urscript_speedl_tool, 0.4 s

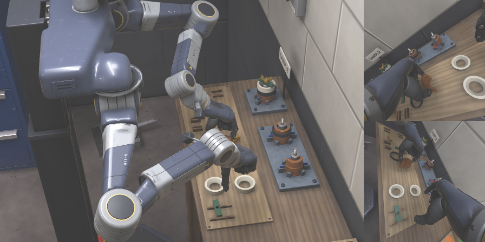R 89 1177 1154, 0 100 0, 56 0 83, 47, tips 15 4 124, 16 89 126, 6 43 74, -10 40 66, -22 39 60. L 67 1213 1351, 1 100 -6, -97 0 -23, 23, tips 15 -20 124, 14 -73 125, 7 -44 65, -10 -41 57, -21 -41 52. Base. Camera 1299, -3 64 76, 100 5 0

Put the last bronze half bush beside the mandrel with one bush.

speedl(in_tool([0.000, 0.000, 0.000, 0.00, 0.00, 0.00]), a=5) # right
rq_move(131) # right
set_thumb([0.000, 0.000, 0.000]) # right
set_index([0.000, 0.000, 0.000]) # right
set_middle([0.000, 0.000, 0.000]) # right
set_ring([0.000, 0.000, 0.000]) # right
set_little([0.000, 0.000, 0.000]) # right
speedl(in_tool([0.062, -0.198, -0.016, 0.00, -0.03, 0.09]), a=5) # left
rq_move(233) # left
set_thumb([0.000, 0.000, 0.000]) # left
set_index([0.000, 0.000, 0.000]) # left
set_middle([0.000, -0.003, -0.004]) # left
set_ring([-0.002, -0.002, -0.004]) # left
set_little([0.000, -0.001, -0.002]) # left
set_base([0.000, 0.000, 0.000])
